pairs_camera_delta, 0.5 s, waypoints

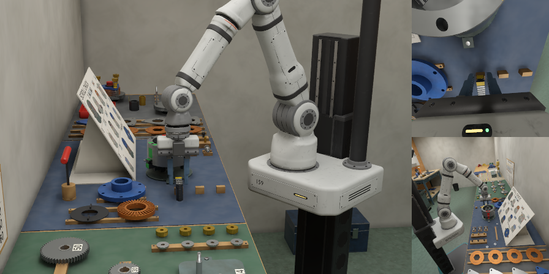R -75 118 1567, 1 98 19, 99 -3 10, 30. Base. Camera 611, 1 -96 -29

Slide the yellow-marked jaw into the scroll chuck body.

position x=+0 y=+2 z=+1 rotation rx=+0.0 ry=+0.0 rz=+0.1 grip=-30 | base forward=+0 left=+0 turn_left=+0.0
